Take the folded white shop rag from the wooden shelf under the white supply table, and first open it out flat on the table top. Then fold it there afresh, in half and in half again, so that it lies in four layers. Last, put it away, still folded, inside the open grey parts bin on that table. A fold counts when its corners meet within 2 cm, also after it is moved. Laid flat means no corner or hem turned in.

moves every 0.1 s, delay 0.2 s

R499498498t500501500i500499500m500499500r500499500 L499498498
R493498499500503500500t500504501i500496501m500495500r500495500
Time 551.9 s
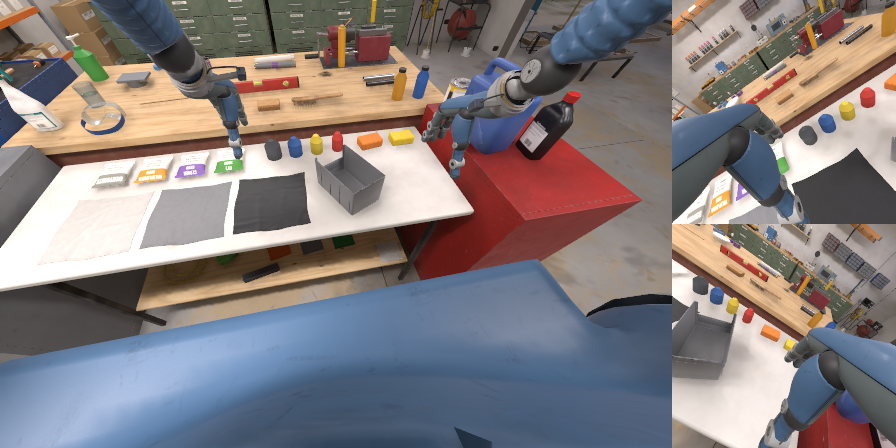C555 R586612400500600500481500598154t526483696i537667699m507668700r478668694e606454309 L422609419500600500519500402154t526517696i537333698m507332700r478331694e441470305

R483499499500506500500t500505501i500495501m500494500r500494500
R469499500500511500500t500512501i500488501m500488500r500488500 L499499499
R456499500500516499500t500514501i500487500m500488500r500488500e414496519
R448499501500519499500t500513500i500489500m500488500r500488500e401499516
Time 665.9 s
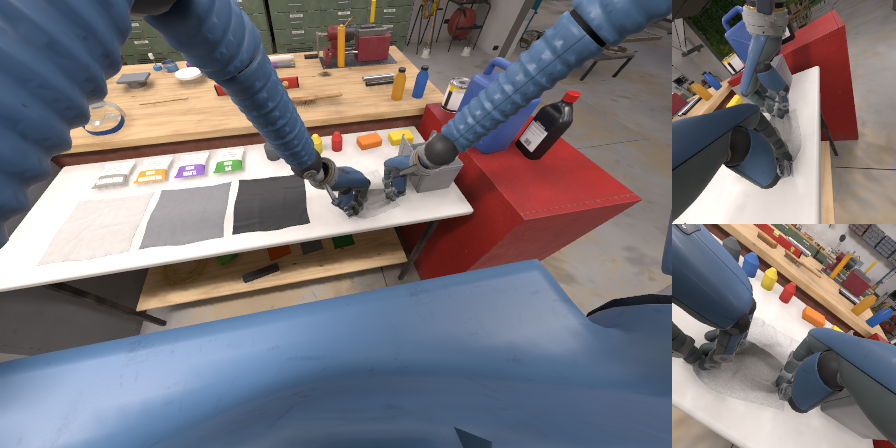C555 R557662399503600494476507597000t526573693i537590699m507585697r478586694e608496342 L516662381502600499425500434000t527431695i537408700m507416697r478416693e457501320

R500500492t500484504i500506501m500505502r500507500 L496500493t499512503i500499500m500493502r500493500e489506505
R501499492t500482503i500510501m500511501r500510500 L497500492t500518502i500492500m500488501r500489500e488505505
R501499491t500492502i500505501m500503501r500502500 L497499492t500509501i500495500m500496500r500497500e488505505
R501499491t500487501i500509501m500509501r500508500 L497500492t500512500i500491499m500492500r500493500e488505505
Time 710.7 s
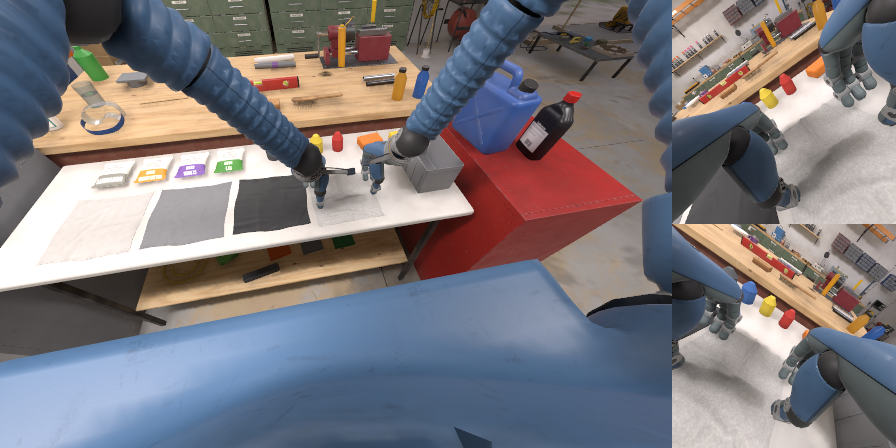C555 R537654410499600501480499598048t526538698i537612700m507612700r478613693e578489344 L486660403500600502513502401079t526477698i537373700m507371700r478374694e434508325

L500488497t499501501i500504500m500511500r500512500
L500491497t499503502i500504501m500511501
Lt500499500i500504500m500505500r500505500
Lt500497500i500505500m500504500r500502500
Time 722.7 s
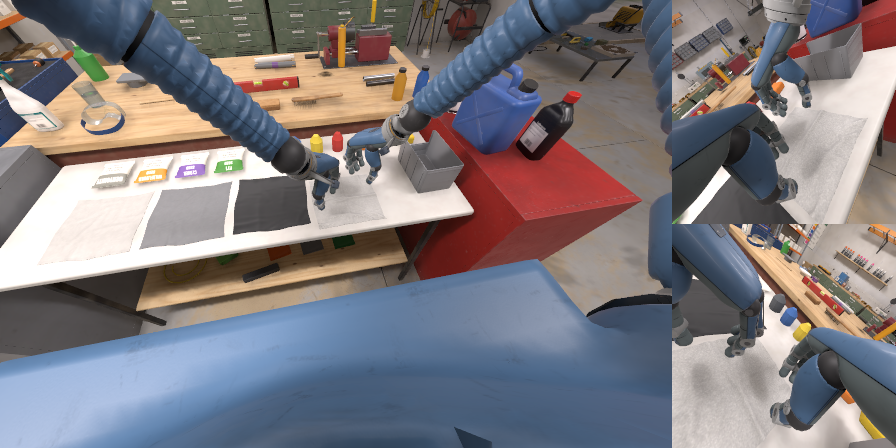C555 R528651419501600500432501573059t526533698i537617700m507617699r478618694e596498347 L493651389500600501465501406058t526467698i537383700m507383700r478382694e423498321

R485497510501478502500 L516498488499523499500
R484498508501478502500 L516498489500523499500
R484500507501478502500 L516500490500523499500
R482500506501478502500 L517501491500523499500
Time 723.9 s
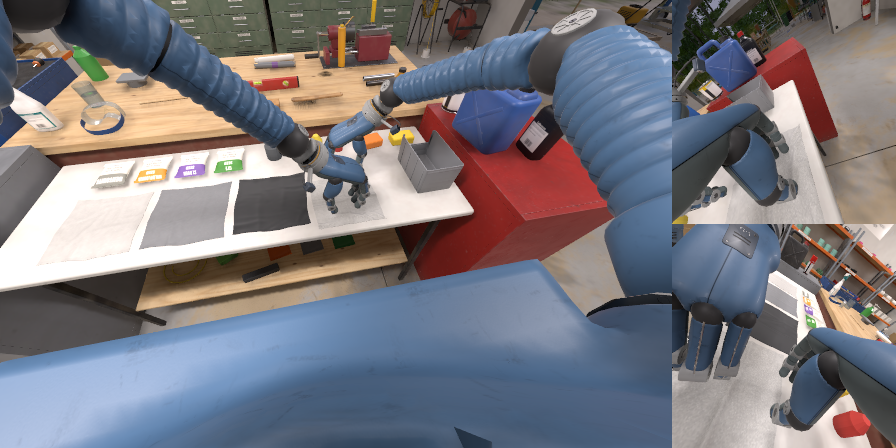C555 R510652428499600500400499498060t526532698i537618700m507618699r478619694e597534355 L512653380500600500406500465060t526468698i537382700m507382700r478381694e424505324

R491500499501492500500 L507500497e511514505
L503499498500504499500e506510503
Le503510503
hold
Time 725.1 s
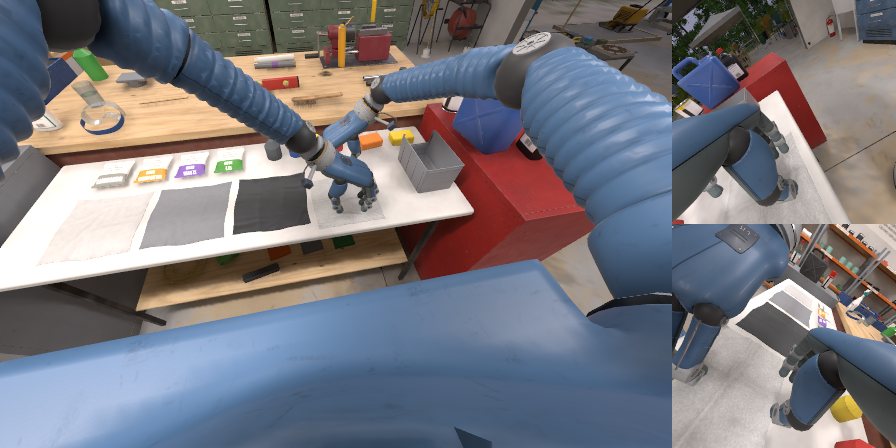C555 R506653429498600500402498482060t526532698i537618700m507618699r478619694e587541356 L517653379501600500402501481060t526468698i537382700m507382700r478381694e427509325

hold
R500503494500499499500 L499504496500499500500
R501508491500498499500 L498509494500498500500
R501514490 L498514493
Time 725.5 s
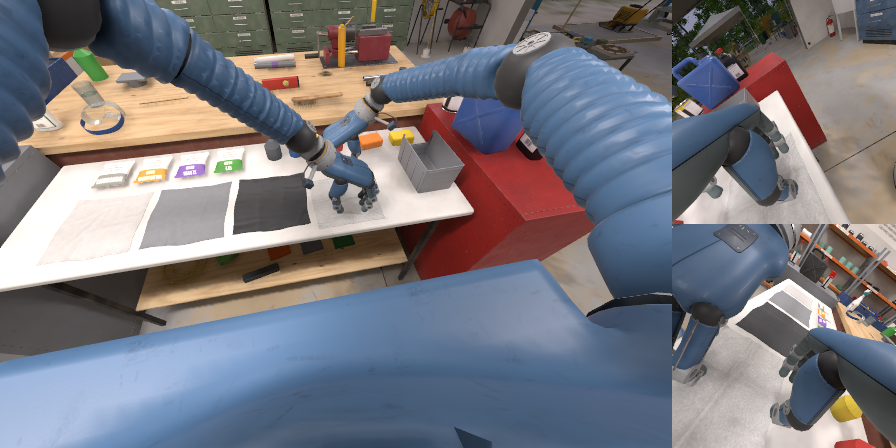C555 R506653429498600500402498482060t526532698i537618700m507618699r478619694e587541356 L517653379501600500402501481060t526468698i537382700m507382700r478381694e427509325

R501516493 L498516495
R501514496 L499514498
R500511497 L499511499
R499506497
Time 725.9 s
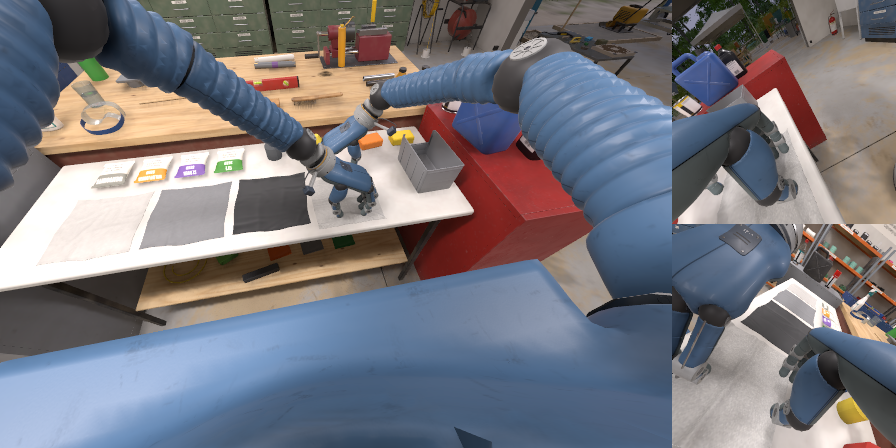C555 R506658426499600500402499480060t526532698i537618700m507618699r478619694e587542357 L517658377501600500402501480060t526468698i537382700m507382700r478381694e427512326

L499502498
hold
R500498498
hold
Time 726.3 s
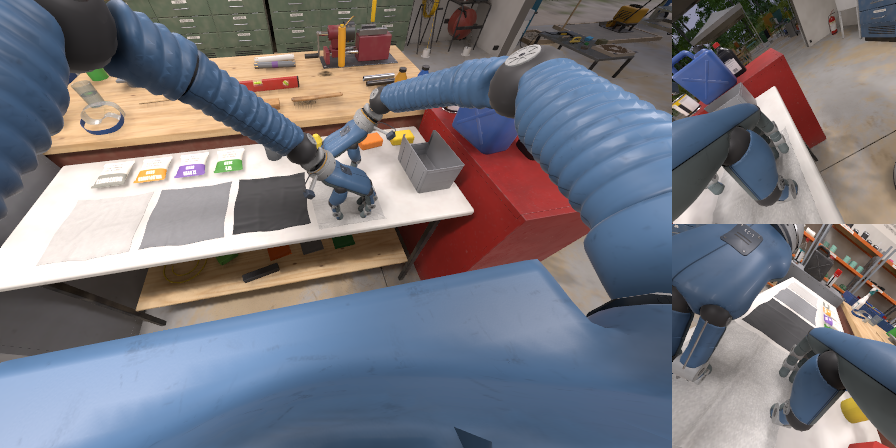C555 R506661426499600500402499480060t526532698i537618700m507618699r478619694e587545356 L517661377501600500402501480060t526468698i537382700m507382700r478381694e427515327

hold
R500502499 L499502500
R499505499 L499505500
R499505498 L499505500
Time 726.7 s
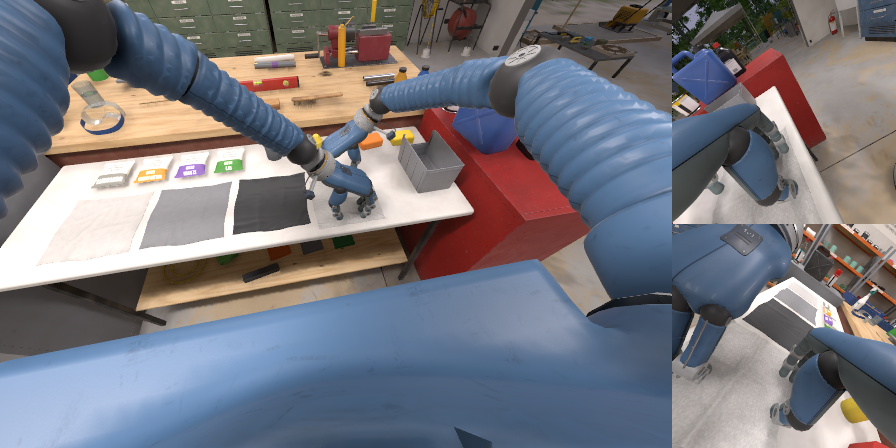C555 R506661426499600500402499480060t526532698i537618700m507618699r478619694e587545356 L517661377501600500402501480060t526468698i537382700m507382700r478381694e426515327

R499503498 L499503499
hold
hold
hold
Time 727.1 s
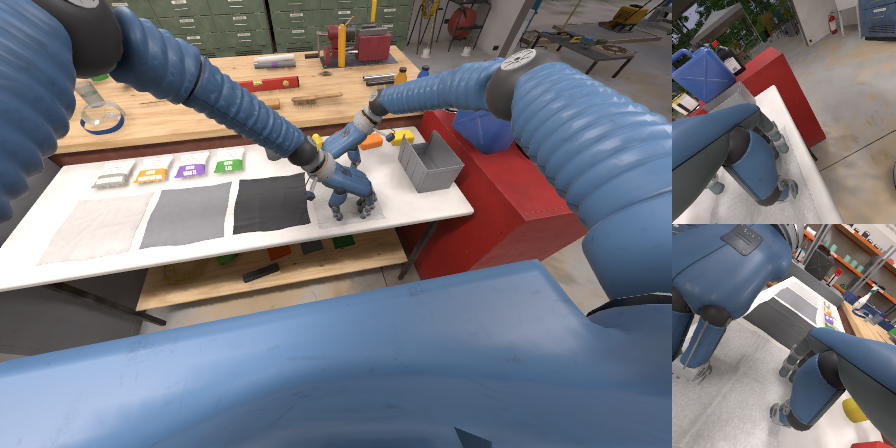C555 R506663426499600500402499480060t526532698i537618700m507618699r478619694e586546357 L517663378501600500402501480060t526468698i537382700m507382700r478381694e427516327

hold
R500500498t500502500i500498500m500498500r500498500 L499500499t501499500i500501500m500501500r500504500
Rt500504500m500499500r500494500 Lt501495499i500503499m500502499r500507500
Rt501510499i500495499m500498499 Lt501492499i500505499m500503499
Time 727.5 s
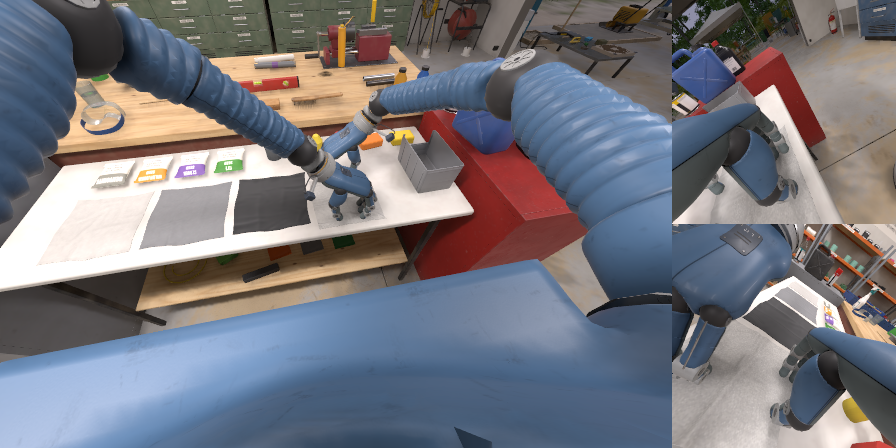C555 R506663426499600500402499480060t526532698i537618700m507618699r478619694e586546357 L517663378501600500402501480060t526468698i537382700m507382700r478381694e427516327

Rt501513498i500493499m500497499r500496500
Rt501514498i500492499m500496499r500498500 Lt500492499i500504500m500502500
Rt501512498i500493499m500495500r500498500 Lt501488498i500507499m500504499r500502500
Rt500506499m500496500r500496500
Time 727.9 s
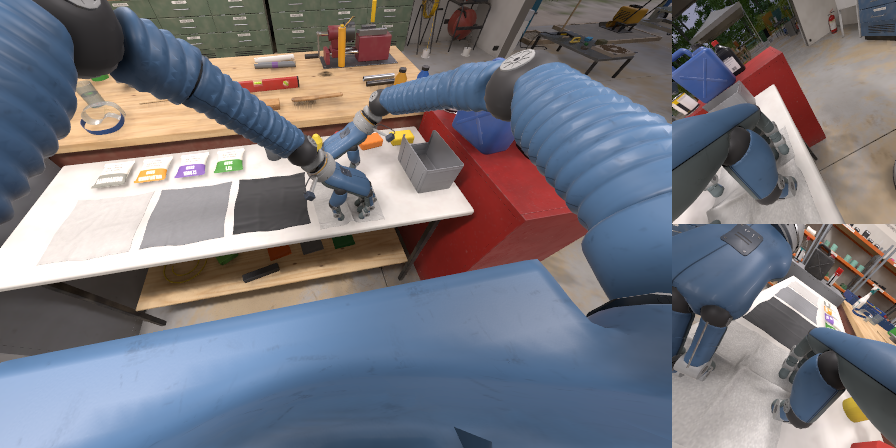C555 R506663426499600500402499480045t527542696i537612699m507615698r478613694e586546357 L516663378501600500402501480050t527462697i537387699m507385699r478388694e427516327

Rt499501500i500498500m500497500r500496500 Lt500494499m500504499r500503500
Rt499496502r500495500 Lt499501501m500502501r500503500
Rt499495502i500501501m500499501 Lt499504502i500499501r500503500
Rt500495501 Lm500501501r500503500
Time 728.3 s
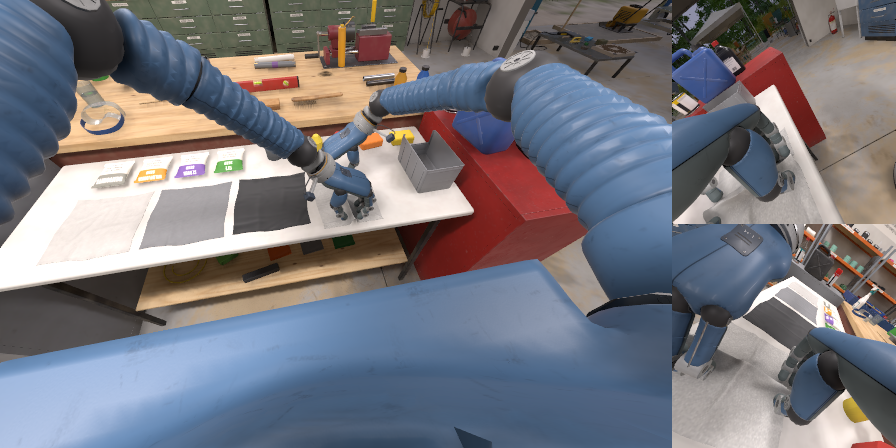C555 R506663426499600500402499480032t527550695i537606698m507610698r478608694e586546357 L517663378501600500402501480034t528452696i537393698m507389698r478391694e427517327

Rt500494501i500502501m500500501r500502500 Li500500501r500503500
Ri500503501m500501501 Lt500501500i500502500m500502500r500503500
Rt499495502i500501501m500499501r500503500 Lm500502500
Rt500499501r500497500 Lr500502500
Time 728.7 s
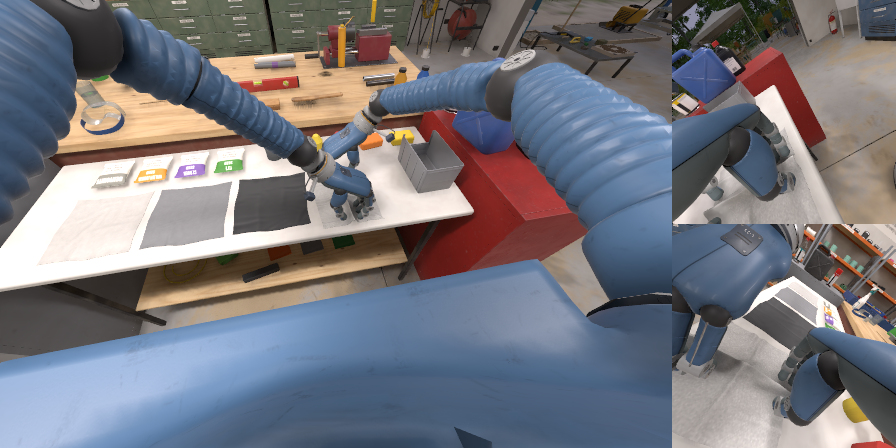C555 R506663426499600500402499480038t527545697i537607699m507609699r478607694e586546357 L517663378501600500402501480037t527454697i537392699m507391699r478395694e427517327

Rt500503500i500498500m500498500r500496500 Lt500502501
Rt500505499i500496499m500498499r500495500 Lt500501500m500501500
Rt500507499i500495499m500497499 Lt500497500i500503500m500502500
Rt500508498i500495499r500498500 Lt500492498i500506499m500503499r500501500
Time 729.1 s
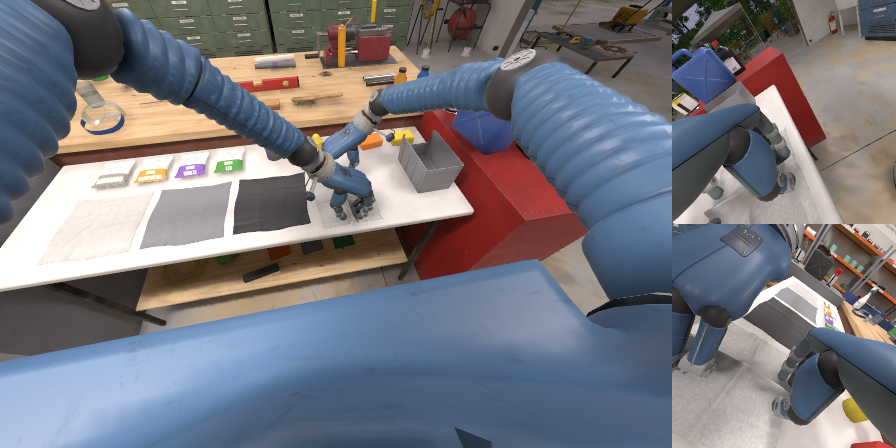C555 R506663427499600500402499480038t527544698i537607700m507608700r478605694e586546357 L517663378501600500402501480035t527454697i537394699m507392699r478397694e427517328

R499500498t501513497i500493499m500496499 Lt501484496i500509498m500505498
R499500498t501517496i500491498m500495499r500498500 Lt501482495i500510497m500506498r500502500
Rt501516496i499491498m500494499 Lt501486496i500508498m500505499
Ri499493498m500495499r500497500 Lt501492498i500506499m500504500r500502500
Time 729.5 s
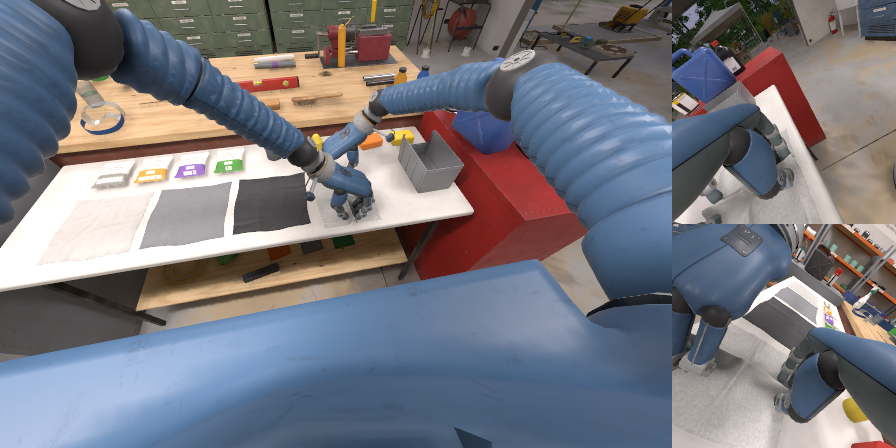C555 R506663426499600500402499480021t528556695i537600698m507604699r478603694e586546357 L517663378501600500402501480018t528443694i537401698m507397698r478398694e427517327

Rt500503500i500497500r500497500 Lt500497500m500503500r500502500
Rt500499501m500498500r500496500 Lt500498500i500503500m500503500r500503500
L499499499t500498500m500503500r500504500
Rt500502500i500497500m500497500r500497500 Lt500496500i500504500m500503500r500504500
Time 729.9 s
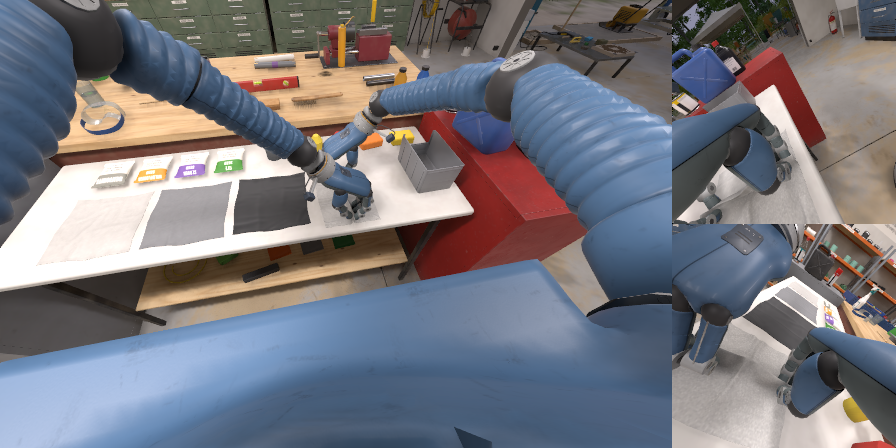C555 R506663426499600500402499480002t528567693i537593697m507598697r478599694e586547356 L517663378501600500402501480002t528433692i537408696m507402697r478400694e426517327

Rm500497500r500497500 Lt500495499i500504499m500503500r500503500
Rt500506499i500496499m500496500 Lt500494499i500506499m500504500r500503500
Rt500508498i500494499m500496500r500497500 Lt500493498i500507498m500504500r500503500
Rt501509497i500493498m500496499 Lt500492498r500503500
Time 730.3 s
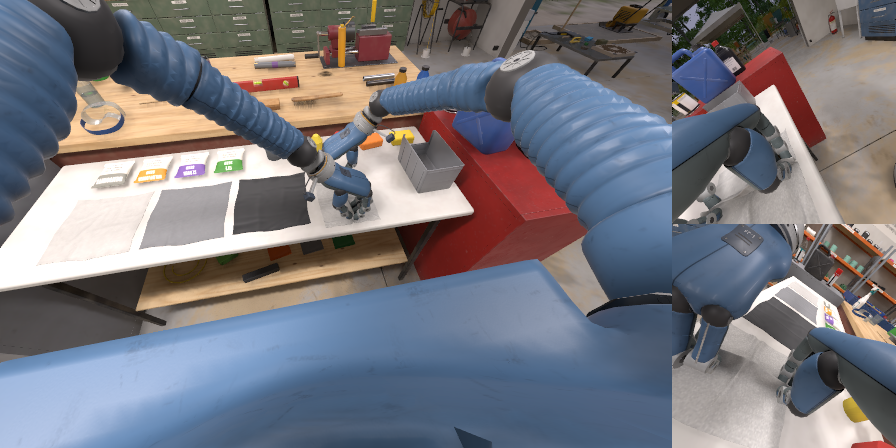C555 R506663426499600500402499480000t528567693i537591697m507595698r478595694e586547357 L517663378501600500402501480000t528432693i537409697m507406697r478405694e426517327

Rt501510497i500492498m500497499r500497500 Lt501491497i499509497m500503499r500503500
Ri499491498m500497500
Rm500498500r500498500 Lt501491497r500502500
Rt501509497r500498500 Lt501491497m500501500
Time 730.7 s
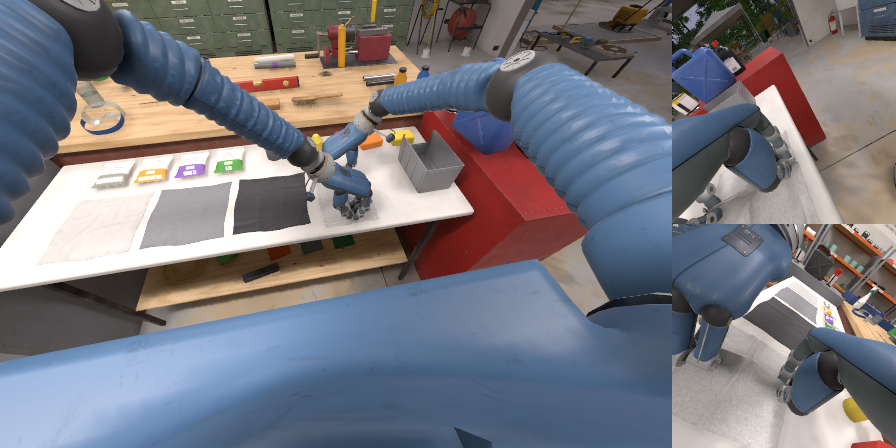C555 R506663426499600500402499480000t528569694i537591698m507591697r478592694e586547357 L517663378501600500402501480000t528432693i537409698m507410697r478408694e426517327

Rt501508497m500499500r500497500 Li500509497
Rt501506499i500493498
Rt500504499i500494498m500500501 Lt501492498i500509498
Rt500503500i500495499 Lt501493498r500501500
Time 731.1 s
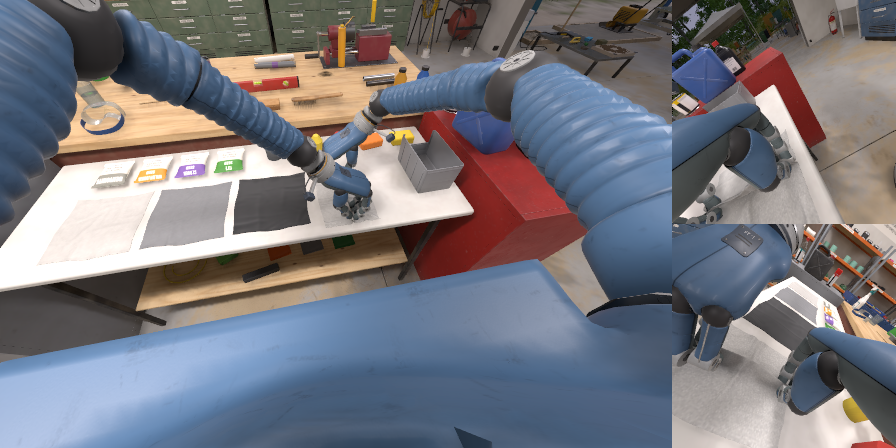C555 R506663426499600500402499480000t527568694i536591699m507589697r478589694e586547357 L517663378501600500402501480000t528431693i537408698m507411697r478410694e426517328

Rt500502500i500496499r500499500
Rt500500501 Lt500494498m500501501r500502500
Rt500499500i500497499r500498500 Lt500495499i500507498
Rt501505498i500494498m500499500 Lt501490497i500510497m500502500
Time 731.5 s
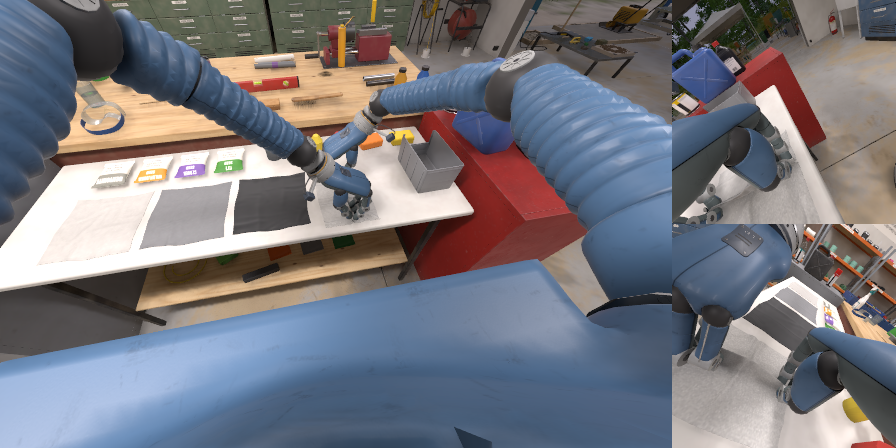C555 R506663427499600500402499480000t527567696i537590699m507590698r478588694e586547357 L517663378501600500402501480000t528432694i537409699m507411697r478411694e426517328

Rt502514495i500490497m500496499 Lt501487495i500512496m500503499r500501500
Rt502517494i499488496 Lt501486495r500501500
Rm500497499
Rt502517494i499488496m500498499 Li499513496r500501500
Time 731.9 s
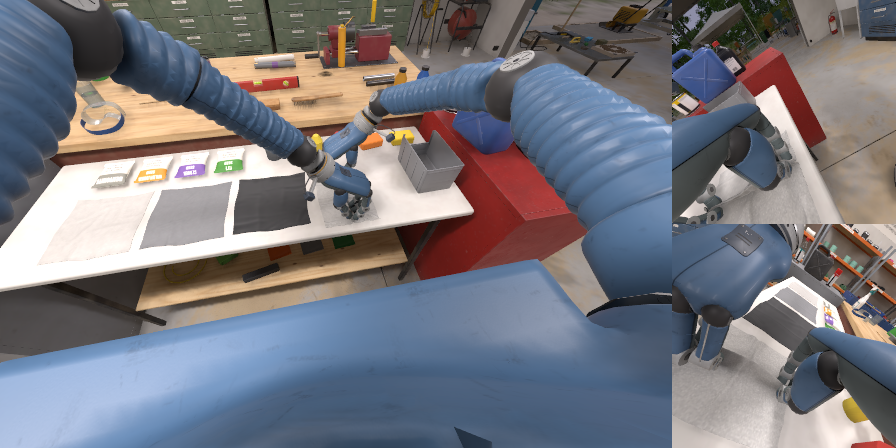C555 R506663427499600500402499480000t527567695i537589699m507587698r478587694e586547357 L517663378501600500402501480000t528432695i537409699m507413697r478412694e426517328

Lm500501500
R500496498r500499500 L499495498
R499489498m500497499 L499489498t501485495m500502500r500501500
R499482498i500487495 L499482499
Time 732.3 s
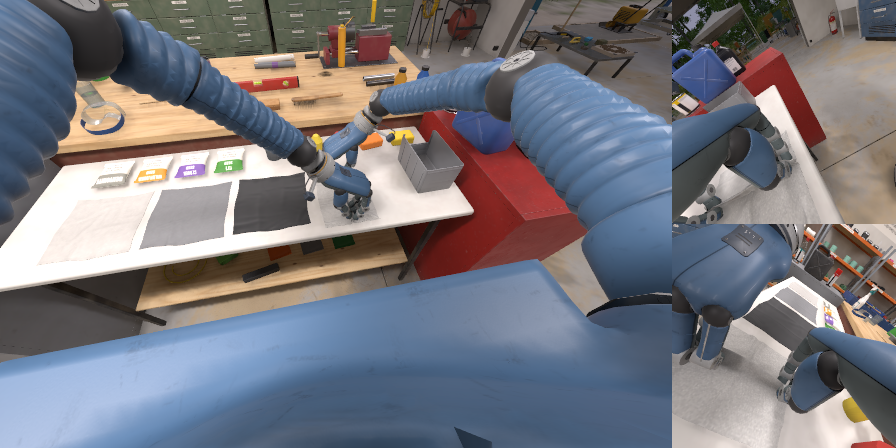C555 R506663427499600500402499480000t527568696i537590699m507587697r478586694e586547357 L517663378501600500402501480000t528432695i537410699m507414697r478413694e426517328

R499476498 L500477499i499514495r500501500
R500475498 L500476498t501484494m500502499r500501500
R500475498 L500476498r500501500
R500480498 L499480498
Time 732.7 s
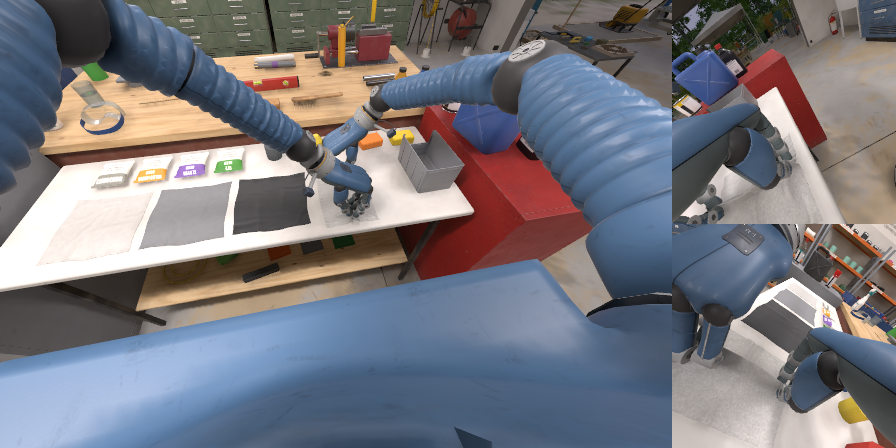C555 R506658426499600500402499480000t527568696i537590699m507586697r478586694e587543356 L517658378501600500402501479000t528432695i537409699m507415697r478414694e426513326

hold
hold
hold
hold
